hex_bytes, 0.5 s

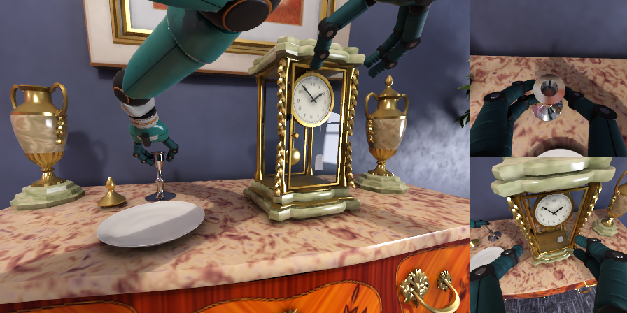R 180 -113 321, -9 53 84, 99 0 11, 80, tips 0 -49 145, 12 48 146, -12 48 146. L -227 74 559, -11 70 71, 99 0 15, 34, tips 0 29 146, 12 -25 147, -12 -20 147. Camera 1105, 0 12 99, 100 0 0

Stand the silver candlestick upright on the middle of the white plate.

8008008008008008005C08008008008008008008008008008527FE7B2800800800E328006D978D8008E77B08008C07AD
